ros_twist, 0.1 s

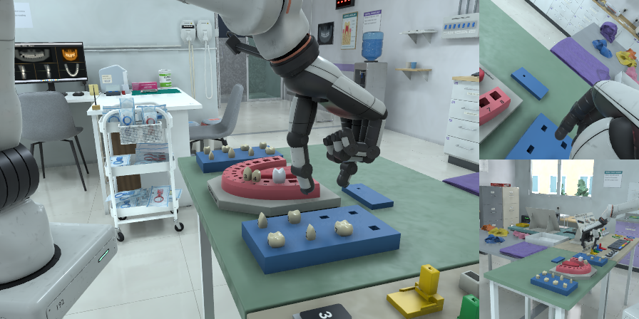R 640 6 108, -2 0 -100, 86 50 -1, 27, tips 21 32 177, 22 100 178, 9 62 105, -14 57 94, -30 55 85. Base. Camera 571 -543 301, -12 95 -28, 99 12 -2

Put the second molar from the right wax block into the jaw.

twist: {linear: {x: 0.062, y: -0.064, z: -0.115}, angular: {x: 0.06, y: 0.00, z: -0.32}}
gripper: {position: 0.027}
thumb: {thumb_x: 0.000, thumb_y: 0.000, thumb_z: 0.000}
index: {index_x: 0.000, index_y: 0.000, index_z: 0.000}
middle: {middle_x: 0.000, middle_y: 0.000, middle_z: 0.000}
ring: {ring_x: 0.000, ring_y: 0.000, ring_z: 0.000}
little: {little_x: 0.000, little_y: 0.000, little_z: 0.000}
cmd_vel: {linear: {x: 0.000, y: 0.000}, angular: {z: 0.00}}
